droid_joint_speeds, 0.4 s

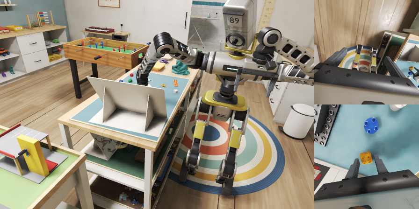R joints 120 22 120 121 83 41 5, 173 -505 39, 0 0 -100, -68 73 0, 43. L joints 107 21 -70 91 -72 115 -104, 398 67 347, 0 0 -100, 0 -100 0, 110. Torso joints 353. Base. Camera 1193 -65 667, -82 -27 -50, -34 94 5

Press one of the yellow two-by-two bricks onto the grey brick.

[-0.05, 0.06, 0.08, -0.04, 0.07, -0.05, -0.05, 1.00, 0.00, 0.00, 0.00, 0.00, 0.00, 0.00, 0.00, 0.00, 0.000, 0.000, 0.000, 0.000]
